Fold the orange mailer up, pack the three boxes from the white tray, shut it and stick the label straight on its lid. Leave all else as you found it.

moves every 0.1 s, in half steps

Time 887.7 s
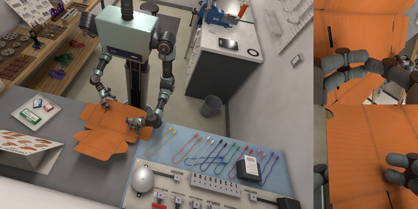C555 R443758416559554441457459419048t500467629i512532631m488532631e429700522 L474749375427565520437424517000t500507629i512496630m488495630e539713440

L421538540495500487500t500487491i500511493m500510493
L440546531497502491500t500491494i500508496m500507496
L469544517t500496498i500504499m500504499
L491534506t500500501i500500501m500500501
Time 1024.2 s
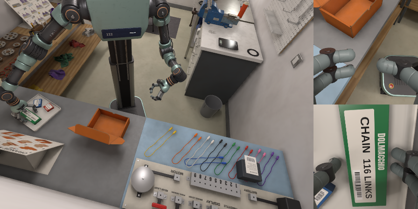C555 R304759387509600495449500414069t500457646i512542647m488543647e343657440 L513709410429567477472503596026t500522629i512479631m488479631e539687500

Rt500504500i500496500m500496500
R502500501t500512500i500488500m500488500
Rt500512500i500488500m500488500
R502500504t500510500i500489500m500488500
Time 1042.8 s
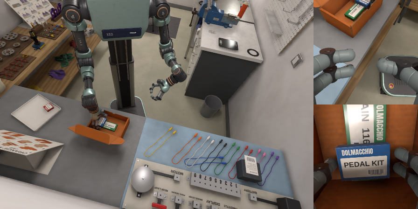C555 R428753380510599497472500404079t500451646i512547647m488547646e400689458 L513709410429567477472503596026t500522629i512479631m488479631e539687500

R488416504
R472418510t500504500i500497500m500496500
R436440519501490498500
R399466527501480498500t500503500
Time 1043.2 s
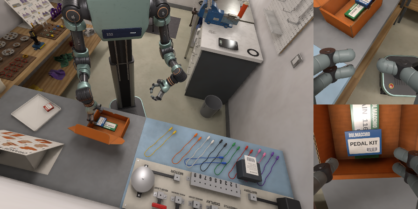C555 R422737381510599497474499403074t500454646i512545647m488545646e392689458 L513709410429566477472503596026t500522629i512479631m488479631e539687500

R377484534500474500500t500504500i500497500m500496500
R374488535500474500500t500510500i500492500m500492500
R377492534500472500500t500501500i500499500m500500501
R380496534501470498500t500498500m500502500
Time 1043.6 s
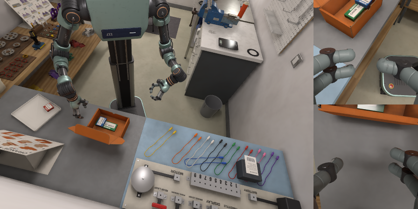C555 R397735388510599498492499400062t500460646i512540647m488539646e358676461 L513709410429567477472503596026t500522629i512479631m488479631e539687500

R380506534500462500500
R381514532500458500500
R382520530500456500500
R382522530500454500500
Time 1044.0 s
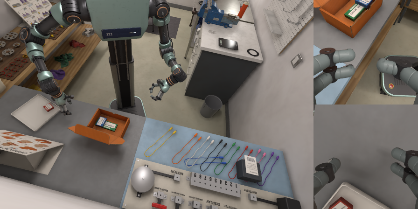C555 R373738394510599502521499402070t500456646i512543647m488543646e333648458 L513709410429567477472503596026t500522629i512479631m488479631e539687500

R379522531500452500500
R384520532500454500500
R381520532500452500500
R381520535500450500500
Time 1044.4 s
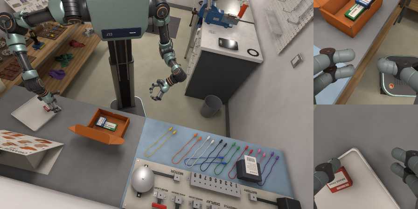C555 R348743401509599505552500415070t500456646i512543647m488543646e326627450 L513709410429567477472503596026t500522629i512479631m488479631e539687500

R380518536500448500500
R387514537500450500500
R430508524499468502500
R477502513501486503500
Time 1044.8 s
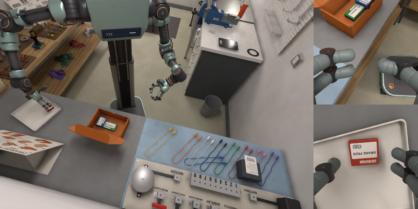C555 R328746407508599508575499433070t500456646i512543647m488543646e325623448 L513709410429567477472503596026t500522629i512479631m488479631e539687500

hold
R504496501500500500500
hold
hold
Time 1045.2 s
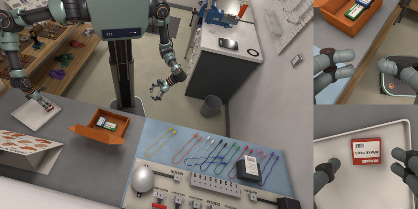C555 R327746407507599508577500436070t500456646i512543647m488543646e325623449 L513709410429567477472503596026t500522629i512479631m488479631e539687500

hold
hold
R504496505
hold
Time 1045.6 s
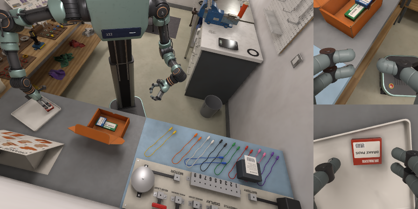C555 R326746407507599508576500436070t500456646i512543647m488543646e325623448 L513709410429567477472503596026t500522629i512479631m488479631e539687500

hold
hold
hold
R501516503t500501500i500499500m500499500
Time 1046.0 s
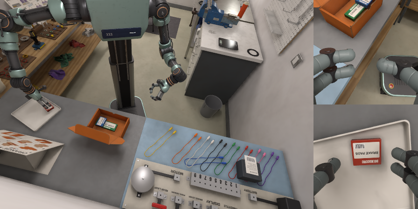C555 R327746407507599508577500436070t500456646i512543647m488543646e325622448 L513709410429567477472503596026t500522629i512479631m488479631e539687500

R501536503
R505546503500500500500
R502540504
R502534501
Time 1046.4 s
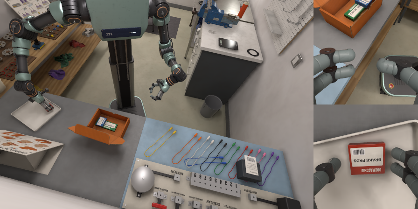C555 R327754408507599508577500436069t500456646i512542647m488543646e329640459 L513709410429567477472503596026t500522629i512479631m488479631e539687500

R502526501
R502518501
hold
hold
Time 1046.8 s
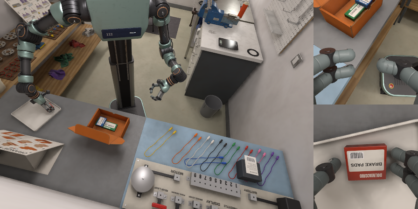C555 R327759407507599508577500436069t500456646i512542647m488542646e332647461 L513709410429567477472503596026t500522629i512479631m488479631e539687500

R501500503
Rt500506500i500494500m500494501
Rt500512500i500488500m500488501
Rt500512500i500488500
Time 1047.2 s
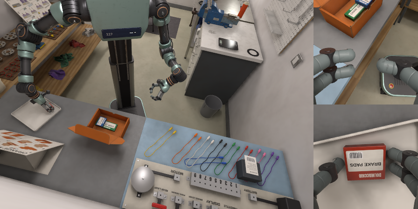C555 R327759407507599508577499436061t500461646i512538647m488541647e332647461 L513709410429567477472503596026t500522629i512479631m488479631e539687500

Rt500505500i500495500m500488500
Rt500499500i500500499m500495500
Rt500501499i500499499m500499499
Rt500508498i500494499m500496499
Rt500515497i500489498m500491498
Rt500517496i500486498m500487498
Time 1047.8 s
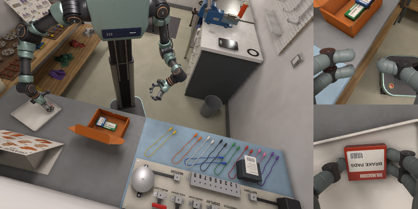C555 R327759407507599508577499436050t500467645i512534646m488535646e332647461 L513709410429567477472503596026t500522629i512479631m488479631e539687500

Rm500487498
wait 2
R499484504
R503468502
R522444493500508500500
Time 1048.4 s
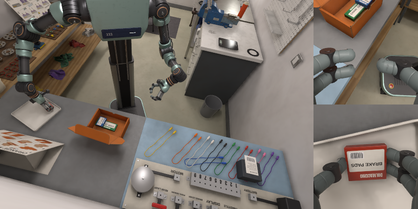C555 R327757407507599508577500436050t500467645i512534647m488534646e330643460 L513709410429567477472503596026t500522629i512479631m488479631e539687500

R548432487500520500500
R580438480500534500500
R605454475500546500500
R617464471501550498500
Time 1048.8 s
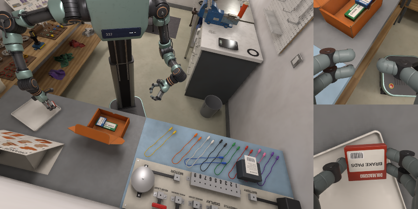C555 R338746404508600506565500424050t500467645i512534647m488534646e326626450 L513709410429567477472503596026t500522629i512479631m488479631e539687500

R620468471501550498500
R619472472500548500500
R619472472500548500500
R619474472498548499500
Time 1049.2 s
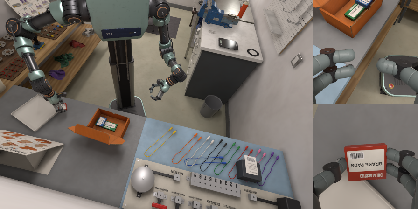C555 R365739397510599504531501405050t500467645i512534647m488534646e329641456 L513709410429567477472503596026t500522629i512479631m488479631e539687500

R621474472498546499500
R621476472500544500500
R621478472500544500500
R619486472500538500500
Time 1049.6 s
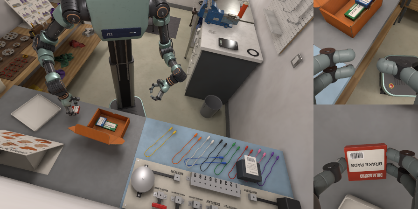C555 R387735391511599501504500400050t500467645i512534647m488534646e347667460 L513709410429567477472503596026t500522629i512479631m488479631e539687500

R621490472500530500500
R624494471500526500500
R621498472499524502500
R621504469500522500500
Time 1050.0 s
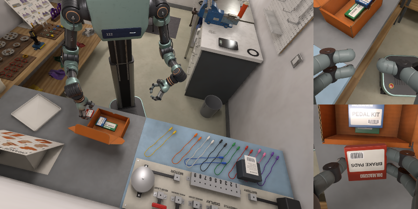C555 R411734384511599498481500402050t500467645i512534647m488534646e381686459 L513709410429567477472503596026t500522629i512479631m488479631e539687500

R618508470500516500500
R618514470500510500500
R610516471
R569510482
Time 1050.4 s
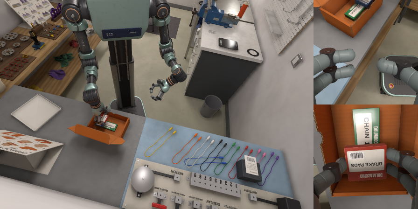C555 R438736377510599498471501404050t500467645i512534647m488534646e411689454 L513709410429567477472503596026t500522629i512479631m488479631e539687500

R528502495
hold
hold
hold
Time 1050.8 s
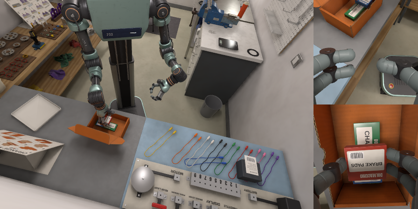C555 R442737376510599498472500404050t500467645i512534647m488534646e415688453 L513709410429567477472503596026t500522629i512479631m488479631e539687500

hold
R498500499
R497500498
R496500499
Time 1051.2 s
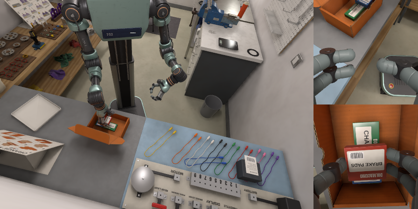C555 R442737375510599498472500404050t500467645i512534647m488534646e414688453 L513709410429567477472503596026t500522629i512479631m488479631e539687500

hold
hold
hold
R501524503
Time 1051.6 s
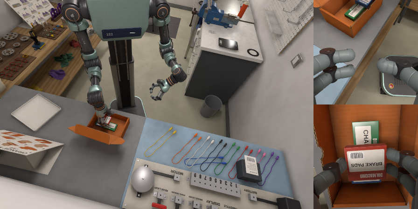C555 R441737375510599497472500404050t500467645i512534647m488534646e414688453 L513709410429567477472503596026t500522629i512479631m488479631e539687500

R501550503
R498564503
R498564503
R498550503497500501500
